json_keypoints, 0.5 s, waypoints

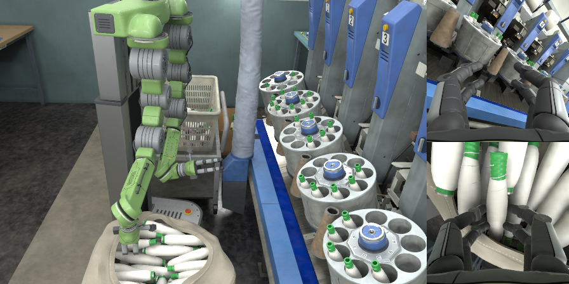R 62 -462 594, -14 31 -94, 30 -89 -34, 32, tips 18 -25 146, 18 23 145, -18 17 144, -18 -23 145. L 323 -69 723, 96 4 28, -12 -85 52, 54, tips 18 35 147, 18 -35 146, -18 -34 147, -18 35 147. Base. Camera 464 -1323 1566, -12 86 -50, 99 15 3
{"right": {"points": [78.2, -499.7, 707.3, 53.9, -439.3, 603.2, 69.2, -485.6, 585.7], "thumb": [18.4, -25.2, 145.9], "index": [18.4, 22.7, 145.4], "middle": [-18.4, 16.7, 144.0], "ring": [-18.4, -23.1, 145.5]}, "left": {"points": [207.6, -73.3, 689.5, 318.4, -100.0, 742.1, 327.1, -37.7, 703.7], "thumb": [18.5, 35.2, 146.9], "index": [18.4, -34.5, 146.5], "middle": [-18.4, -34.4, 146.6], "ring": [-18.4, 34.5, 146.7]}, "base": [0.0, 0.0, 0.000]}

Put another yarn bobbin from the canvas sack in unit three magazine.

{"right": {"points": [96.2, -494.4, 759.6, 92.5, -436.0, 653.2, 105.7, -468.5, 641.4], "thumb": [18.4, -5.0, 139.8], "index": [18.4, -2.2, 136.1], "middle": [-18.4, -1.3, 136.8], "ring": [-18.4, 3.3, 136.4]}, "left": {"points": [226.4, -101.0, 721.3, 338.6, -139.2, 762.7, 348.9, -74.5, 728.2], "thumb": [18.5, 35.3, 147.0], "index": [18.4, -34.8, 146.5], "middle": [-18.4, -34.5, 146.5], "ring": [-18.4, 34.8, 146.7]}, "base": [0.0, -0.1, 0.000]}
